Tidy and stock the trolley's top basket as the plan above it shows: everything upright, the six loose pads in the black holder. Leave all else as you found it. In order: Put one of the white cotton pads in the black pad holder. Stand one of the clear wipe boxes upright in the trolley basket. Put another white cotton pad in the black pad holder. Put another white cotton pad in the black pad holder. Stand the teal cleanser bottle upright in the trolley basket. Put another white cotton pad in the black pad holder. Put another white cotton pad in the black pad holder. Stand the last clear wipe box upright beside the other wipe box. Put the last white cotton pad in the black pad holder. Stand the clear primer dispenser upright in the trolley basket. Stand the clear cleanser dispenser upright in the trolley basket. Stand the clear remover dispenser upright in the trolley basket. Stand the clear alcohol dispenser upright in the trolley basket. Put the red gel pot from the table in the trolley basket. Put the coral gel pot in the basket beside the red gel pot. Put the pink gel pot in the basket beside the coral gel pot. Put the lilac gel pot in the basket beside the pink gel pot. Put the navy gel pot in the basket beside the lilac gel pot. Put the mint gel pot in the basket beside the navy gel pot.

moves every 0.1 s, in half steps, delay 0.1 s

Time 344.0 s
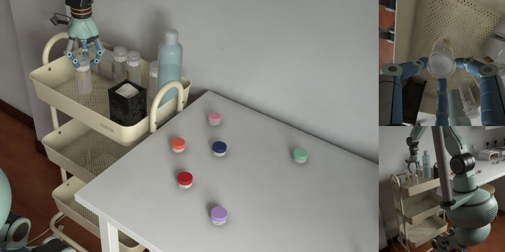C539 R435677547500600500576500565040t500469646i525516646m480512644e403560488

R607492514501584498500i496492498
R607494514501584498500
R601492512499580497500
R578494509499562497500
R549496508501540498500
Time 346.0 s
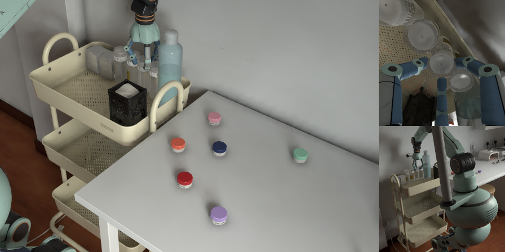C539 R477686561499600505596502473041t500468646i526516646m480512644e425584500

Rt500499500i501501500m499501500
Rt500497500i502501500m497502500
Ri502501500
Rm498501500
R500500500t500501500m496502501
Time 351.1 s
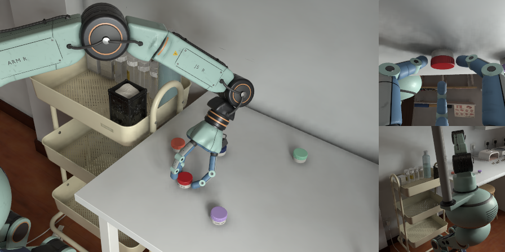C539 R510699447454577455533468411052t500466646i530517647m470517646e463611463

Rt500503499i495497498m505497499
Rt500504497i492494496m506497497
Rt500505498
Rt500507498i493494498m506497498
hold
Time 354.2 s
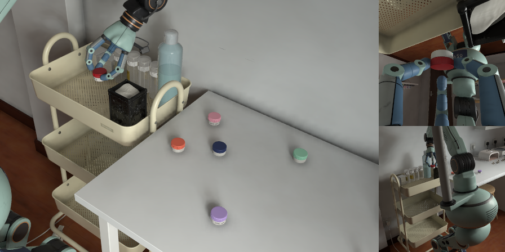C539 R446666516444578472503469405035t500472646i525514646m483510644e424570487

R425540581500510500500
R425544581501512503500
R426548579501512503500
R427554576502510501500
R434558572502510501500
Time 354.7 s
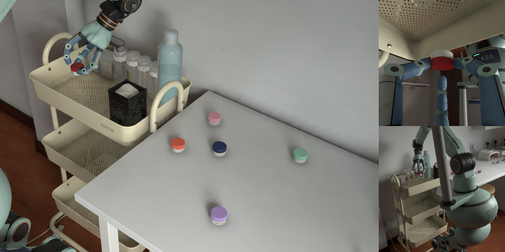C539 R424677538441577477494468406035t500472646i525514646m483510644e419576498

R437570569502512501500
R442580563500512500500
R454586553500510500500
R466588546502508501500
R482570538502506501500i495491497
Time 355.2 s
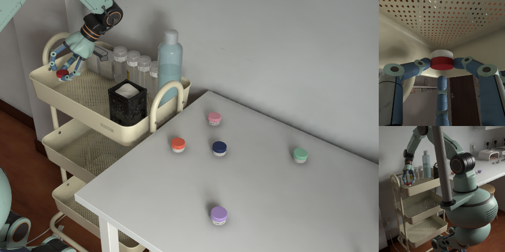C539 R408696556439577482486467407035t500472646i525514646m483510644e416589511

R493548528
R497530516
R499516506t500505499i496494498
Rt500502500i498498500
Rt500499500i501501500m499501500
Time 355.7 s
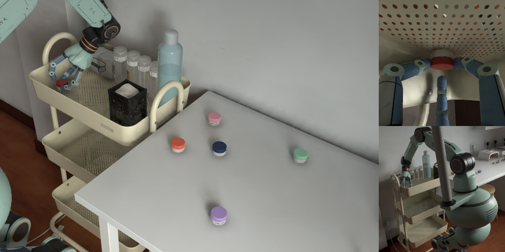C539 R405708562438577484484467407036t500471646i525514646m483510644e416600516

Rt500497500i502502500m497502500
Ri502501499
hold
Rm496502501
Ri501500500m494503502
Rm493503502
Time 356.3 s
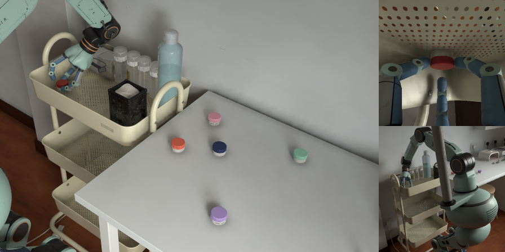C539 R405708562438577484484468407042t500468646i528516646m480512644e416600516

Rt500499500i500500501m495503502
Rm497502501
Rm498501501
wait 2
R506490501
R515474501t500499500i501501500m498501500
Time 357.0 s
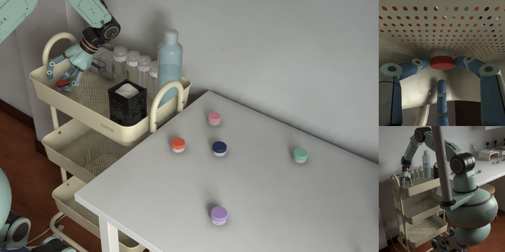C539 R405708562438577484484468407049t500467646i528516647m472516647e416600516

R527446495500502496500
R534422485500504491500
R543412472500504487500
R551412458499506484500
R561420448499506484500
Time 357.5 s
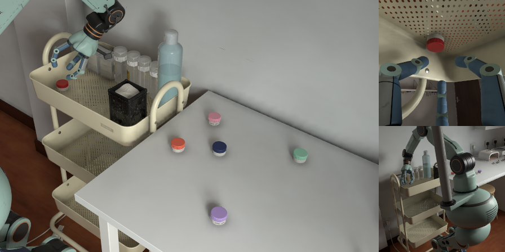C539 R413692559442580486480469407051t500466647i529517647m471517647e416587510

R569430440498506486500
R579440434498506486500
R580450432499506484500
R581456430499506484500
R581462430499506484500
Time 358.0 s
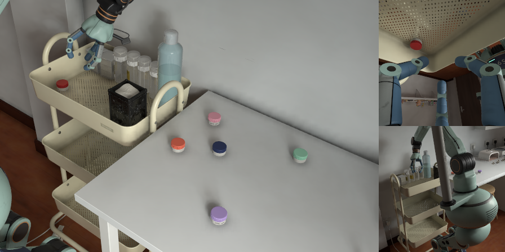C539 R433674543454588489469473409052t500466647i529517647m470517647e416570494

R580470432499506484500
R583474431501506485500
R584478428501506485500
R587482427499506484500
R588488425499506484500
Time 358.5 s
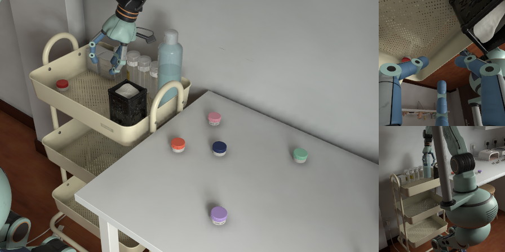C539 R455666524466594493460479411052t500466647i529517647m470517647e418563482

R587494427501506485500
R587498427501506485500
R584504428501506485500
R583514429502508483500
R583524431502508483500
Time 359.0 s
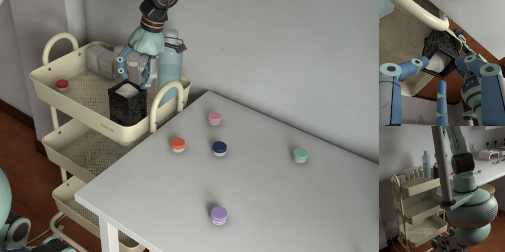C539 R479665503479598495452485414052t500466647i529517647m470517647e423562473

R580536432503506486500
R580552432503508484500
R568574442502508483500
R551586456502508483500
R531576473503506486500
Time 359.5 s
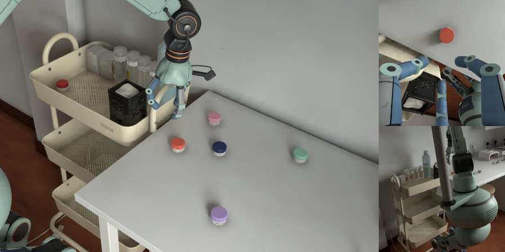C539 R501677485493600499444495417052t500466646i529517647m470517647e434567468

R514554489503504490500
R504530497
hold
hold
R500500500
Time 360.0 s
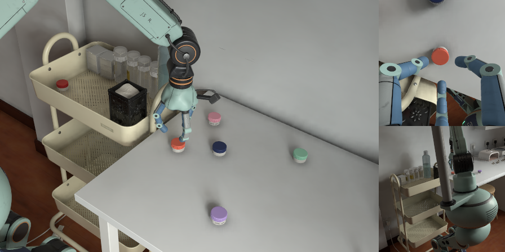C539 R505689481500600500441500419052t500466646i529517647m470517647e439572467

hold
R501508503
R503516504
R505530504
R504542506
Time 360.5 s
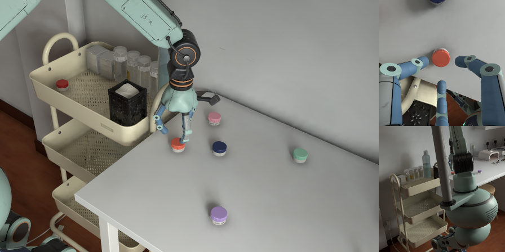C539 R506691481500600500441500419052t500466647i529517647m470517647e440573468

R503542504
R502536501
R500524500
R499514502
hold
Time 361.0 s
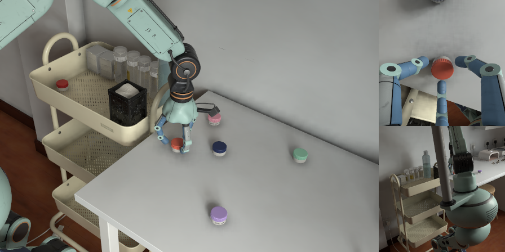C539 R506700482500600500441500419052t500466646i529517647m470517647e444578469

hold
Rt500506500i494497500m505497500
Rt500512500i490494500m510494500
Rt500506500i495497500m505497500
Rt500504499i494496498m506497498
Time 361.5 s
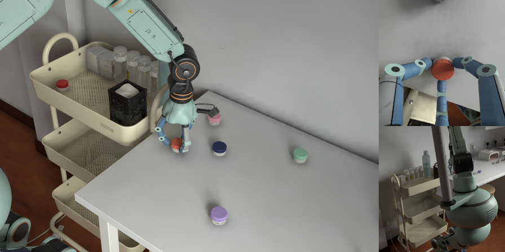C539 R506701482500600500441500419038t500474647i523514647m476514647e444579469

Rt500506498i491494496m509495497
Ri491495496m508496497
Rt500506498
hold
hold
R500490500i492495497
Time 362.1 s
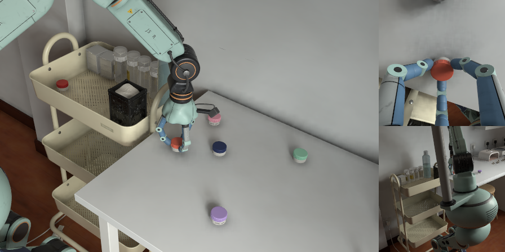C539 R506701482500600500441500419034t500475646i522512646m478512646e444579469

R500476500
R498454499500498500500
R496432503500496500500
R488412510500492500500
R478402518500486500500
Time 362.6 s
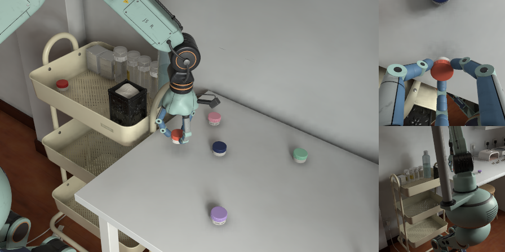C539 R506691482500600500442500418034t500475646i522512646m478512646e440573468

R460400532499484502500
R442410545499484502500
R428426561500484500500
R416446568500482500500
R409466573499482502500
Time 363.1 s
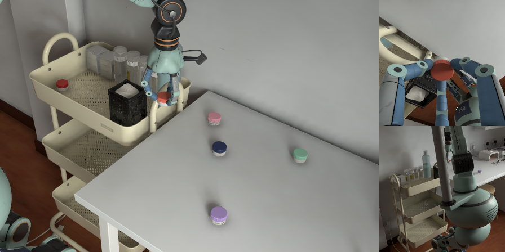C539 R494667493501600500454500411034t500475646i522512646m478512646e423559468

R407482577499484502500
R404496578501484503500
R404506578501484503500t500506498m507495498
R408516575501484503500
R410524574502484501500
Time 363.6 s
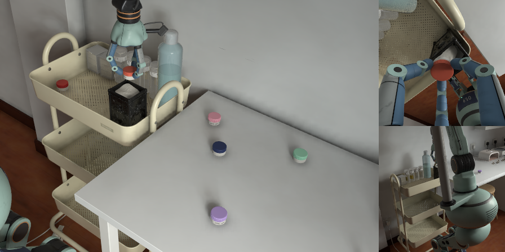C539 R468663513500600500469500405034t500475646i522512646m478512646e408553472

R409534573500484500500
R410538574500484500500
R410546574501482503500
R414552571501482503500
R417560566502484501500
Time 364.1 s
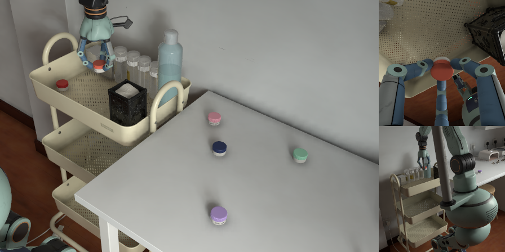C539 R443672534500600499484499401034t500475646i522512646m478512647e403555480

R419566565502484501500
R426578560502484501500
R435588555502484501500
R451592541502484501500
R466590528502486501500
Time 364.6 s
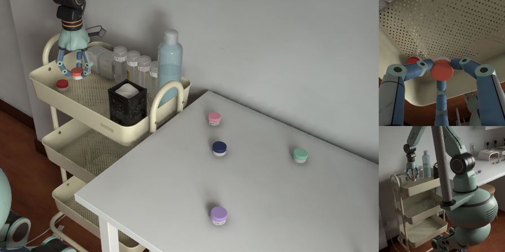C539 R423691551500600499500499400034t500475646i522512646m478512647e401565496

R482574514502492501500
R493554505
R499532502
R500516500t500505498i495496498m506497497
Rt500502499i498499499m502499499
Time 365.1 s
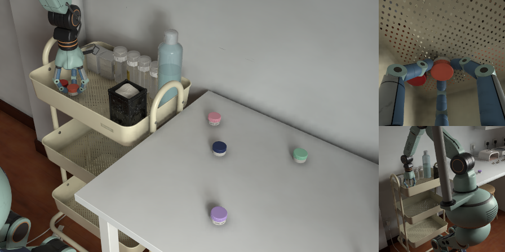C539 R418709555500600500507500400034t500475646i522512646m478512647e402576507

Rt500499500i501501500m499501500
Rt500497500i503502500m497501500
Rt500497500m497501500
hold
Rm499501500
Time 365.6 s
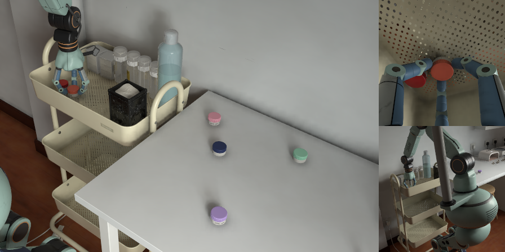C539 R418710555500600500506500400040t500472646i524514646m475513647e403576507

Rt500499500
Rm500501500
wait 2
R500488500
R500472496t500495500i504502500m496503500
R502444483500504500500
R509422469500508500500i504502500
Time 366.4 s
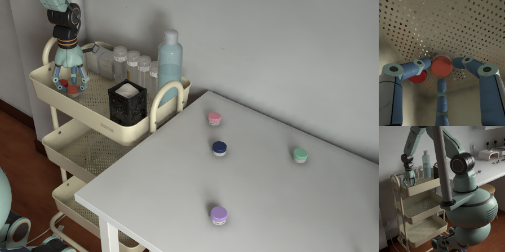C539 R418705554500600500506500400046t500468646i527515646m473515647e402574506

R529408454500512500500
R548408443500516500500
R563420444497516501500
R573430447497516501500
R582442451498516499500
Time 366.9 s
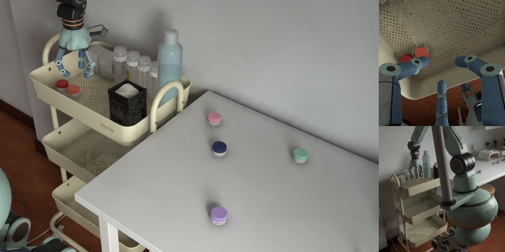C539 R429683541500600500493500400052t500466646i529517647m471517647e401559488

R587450449498514499500
R590458453498514499500
R595462455500514500500
R598468459500514500500
R601472458498514499500
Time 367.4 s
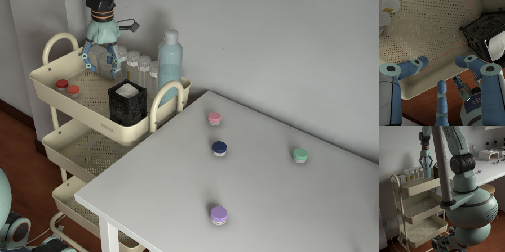C539 R453670528499600501480501402052t500466646i529517647m471517647e405554478

R602478459498516499500
R609480460498516499500
R607488463499514497500
R605494467499514497500
R604500469500516500500
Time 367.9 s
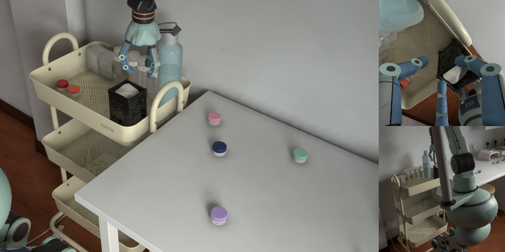C539 R482665517500600500466500406052t500466646i529517647m471517647e416559476

R606506470500516500500
R612514472499514497500
R612524477499514497500
R610542485501516498500
R606558492501516498500
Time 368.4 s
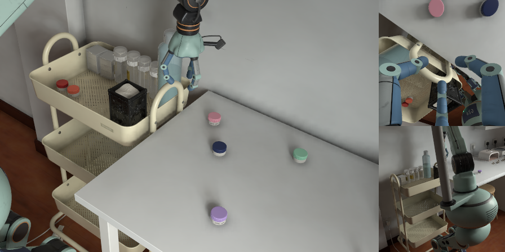C539 R511668509499600500453500412052t500466646i529517647m471517647e435573476

R589574504499516497500
R569584514499516497500
R546574516501512498500
R524552514501508498500
R511526510
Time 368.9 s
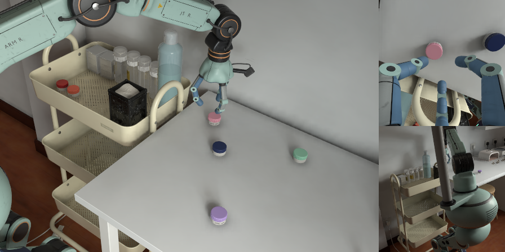C539 R530687510499600500442499419052t500466646i529517647m471517647e453599478

R502508505
hold
hold
R502506505
R505514509
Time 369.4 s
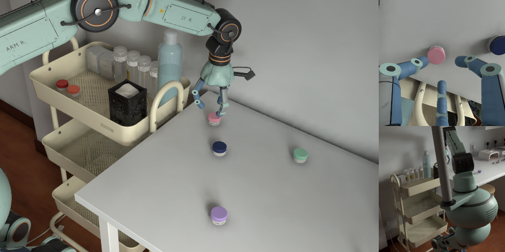C539 R531689511500600500441500419052t500466646i529517647m471517647e454603479

R507528512
R508538515
R505542512
R503540504
R500528500
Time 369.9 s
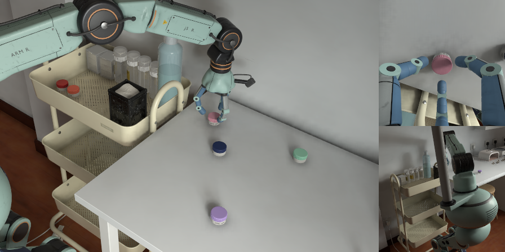C539 R533698514500600500441500419052t500466646i529517647m471517647e456611481

R500514500
hold
hold
Rt500505500i495497500m505497500
Rt500511500i490494500m510494500
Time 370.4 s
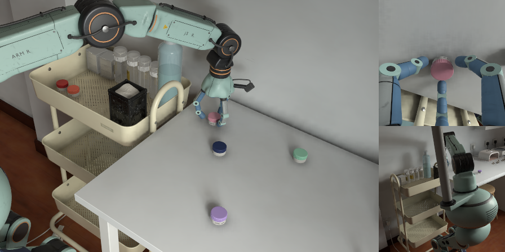C539 R533701514500600500441500419052t500466646i529517647m471517647e457613481

Rt500511500i490494500m510494500
Rt500503500i496498499m504497499
Rt500505498i492496497m508496497
Rt500506497i492495496m508495496
Rt500505498i494496497m506497497
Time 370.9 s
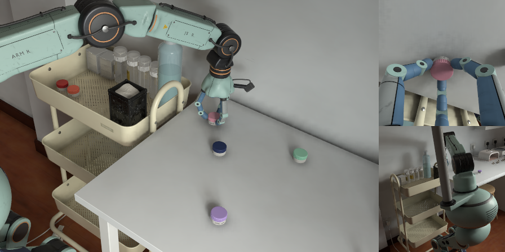C539 R533701514500600500441500419035t500474646i522513646m478512647e457613481

Rt500503499i495497498m505498498
hold
hold
R500490500m504497498
R500476500
